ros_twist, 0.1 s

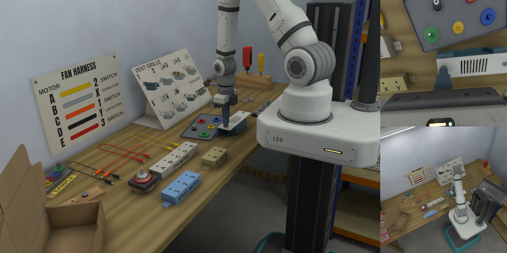R -57 -336 78, 0 0 -100, -100 2 0, 0. Base. Camera 1060 262 650, -74 -52 -42, -55 84 -6

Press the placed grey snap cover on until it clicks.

twist: {linear: {x: 0.000, y: 0.000, z: -0.021}, angular: {x: 0.00, y: 0.00, z: 0.00}}
gripper: {position: 0.000}
cmd_vel: {linear: {x: 0.000, y: 0.000}, angular: {z: 0.00}}
